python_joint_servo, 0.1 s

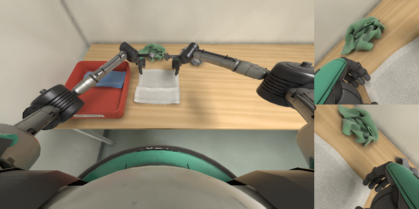R joints 72 30 -87 72 48 -49 48, 629 -119 863, -1 0 -100, 99 14 -1, 44, tips 15 17 125, 21 76 126, 4 76 125, -12 77 121, -28 79 109. L joints 54 20 -54 68 30 -59 32, 638 98 866, 0 0 -100, -99 14 0, 44, tips 15 -17 125, 21 -76 125, 4 -76 126, -13 -77 122, -28 -79 109. Torso joints 316. Base. Head 0 57. Camera 93 0 1354, 49 0 -87, 0 -100 0
right.servo_j([1.253, 0.529, -1.517, 1.250, 0.838, -0.849, 0.831])
right.gripper.move(0.044)
right.move_thumb(0.015, 0.017, 0.125)
right.move_index(0.021, 0.076, 0.126)
right.move_middle(0.004, 0.076, 0.125)
right.move_ring(-0.012, 0.077, 0.121)
right.move_little(-0.028, 0.079, 0.109)
left.servo_j([0.939, 0.352, -0.950, 1.185, 0.532, -1.031, 0.562])
left.gripper.move(0.044)
left.move_thumb(0.015, -0.017, 0.125)
left.move_index(0.021, -0.076, 0.125)
left.move_middle(0.004, -0.076, 0.126)
left.move_ring(-0.013, -0.077, 0.122)
left.move_little(-0.028, -0.079, 0.109)
torso.move(0.316)
base.move(0.000, 0.000, 0.000)
head.move(-0.001, 0.999)

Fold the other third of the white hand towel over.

right.servo_j([1.257, 0.420, -1.496, 1.025, 0.911, -0.785, 0.699])
left.servo_j([1.017, 0.241, -0.943, 0.933, 0.560, -0.934, 0.469])
left.gripper.move(0.045)
left.move_ring(-0.012, -0.077, 0.122)
left.move_little(-0.027, -0.078, 0.110)
